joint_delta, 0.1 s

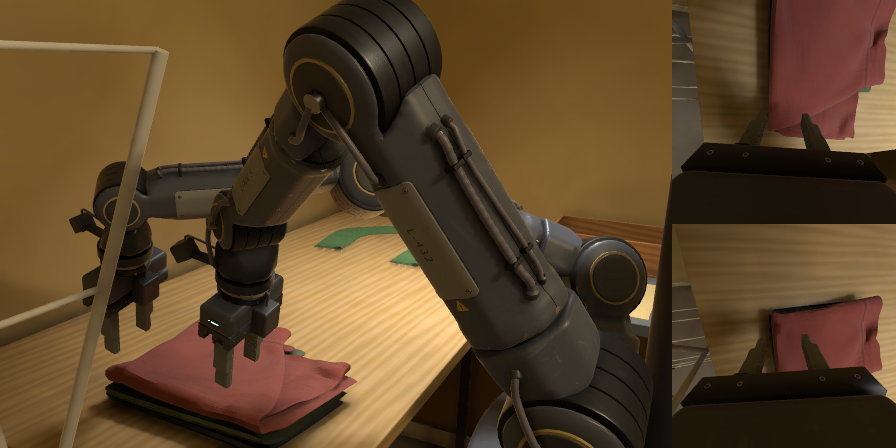R joints -28 76 4 28 -40 84 41, 661 31 123, 21 -25 -94, -15 -96 23, 49. L joints -6 31 17 106 -30 37 34, 474 50 120, 21 -26 -94, -15 -96 23, 50. Torso joints 453. Base. Camera 63 773 507, 35 -91 -23, -93 -37 3

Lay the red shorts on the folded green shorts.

R513439517550516485489500 L445482493469490576539500 B500500500
